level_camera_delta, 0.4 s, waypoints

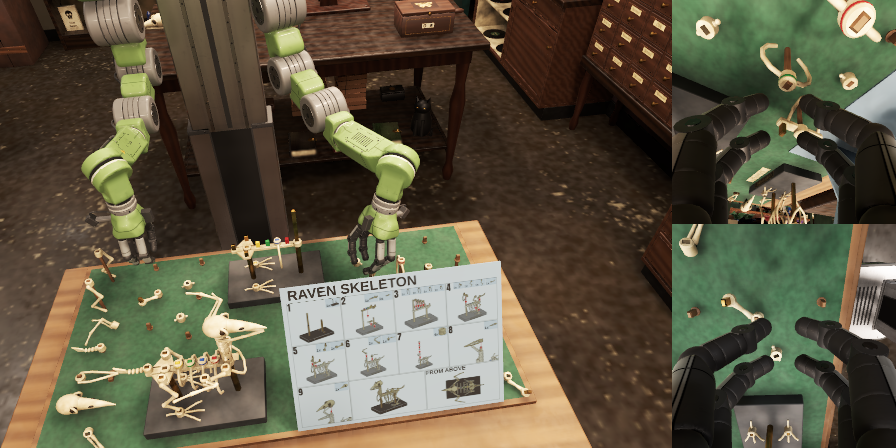R -496 846 813, 0 100 0, -13 0 99, 19, tips 18 -17 147, 18 17 147, -18 17 147, -18 -18 146. L 37 856 776, -26 94 -20, 62 1 -78, 24, tips 18 20 147, 18 -20 147, -18 -20 146, -18 20 147. Base. Camera 979, -3 69 73, 100 4 0

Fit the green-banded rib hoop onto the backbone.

R500500500500500500499t500501499i500500500m500500500r500500500 L504506499499506501501i500500501m500500500r500500500 B500500500
